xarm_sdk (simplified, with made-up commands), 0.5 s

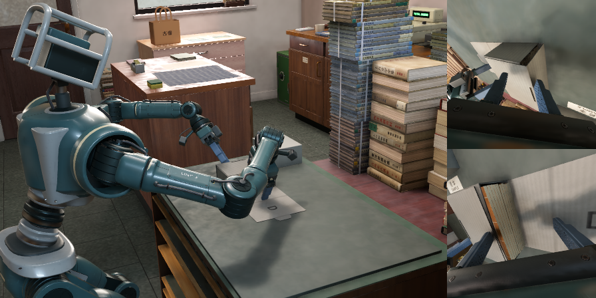R 556 -154 61, 13 50 -86, -21 -83 -51, 110. L 543 7 95, 14 -67 -73, 65 62 -45, 50. Base. Camera -401 -1331 726, 54 77 -34, 80 -59 -5
right.set_servo_cartesian([555.8, -153.8, 61.0, -149.1, -0.3, -14.0])
right.set_gripper_position(850)
left.set_servo_cartesian([543.3, 7.3, 94.5, -148.5, 31.3, 151.2])
left.set_gripper_position(384)
base.move(0.0, 0.0, 0.0)

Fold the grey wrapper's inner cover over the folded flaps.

right.set_servo_cartesian([550.7, -171.2, 75.7, -152.1, 0.9, -14.1])
right.set_gripper_position(547)
left.set_servo_cartesian([542.2, 3.5, 74.1, -148.6, 31.3, 151.2])
base.move(0.0, 0.1, 0.0)
